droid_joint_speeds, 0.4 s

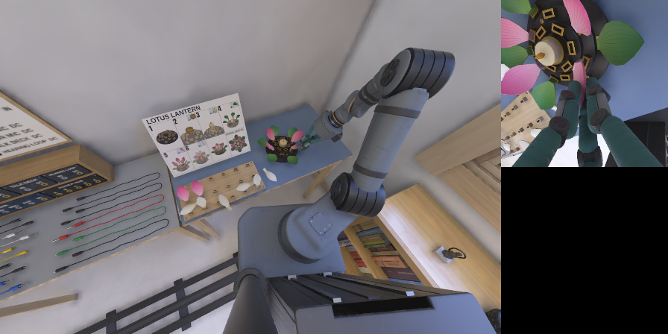R joints 59 -40 32 120 30 46 92, 474 -113 93, 9 42 -90, 38 -85 -36, 8. Torso joints 691. Base. Head -4 61. Camera 6 164 759, 48 -3 -88, -7 -100 0

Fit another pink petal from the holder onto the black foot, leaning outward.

[0.03, -0.03, -0.01, 0.06, 0.09, -0.07, -0.04, 1.00, 0.000, 0.000, 0.000, 0.000, 0.00, 0.00]
